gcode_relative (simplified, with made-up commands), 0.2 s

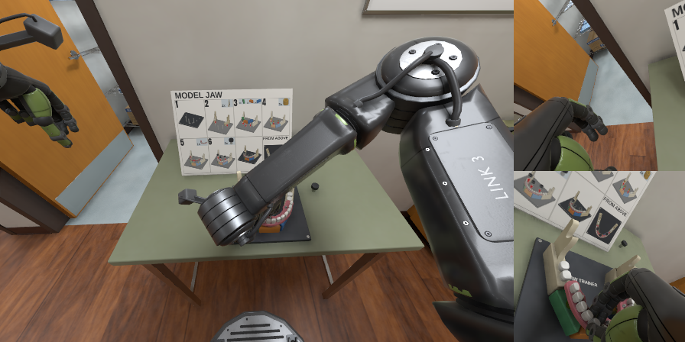R 354 -18 946, 5 -11 -99, 90 -43 9, 3, tips 16 37 124, 23 57 124, 8 53 125, -10 43 56, -22 41 51. L 434 371 1156, 1 1 -100, -86 -50 -2, 40, tips 15 -19 125, 24 -74 126, 6 -74 125, -10 -40 66, -22 -39 59. Base. Head -3 44. Camera 104 -1 1355, 72 -3 -70, -5 -100 0

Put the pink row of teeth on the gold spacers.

T1 G91 G1 X0.0 Y0.1 Z-5.3 A0.0 B0.0 C0.0 S0.0
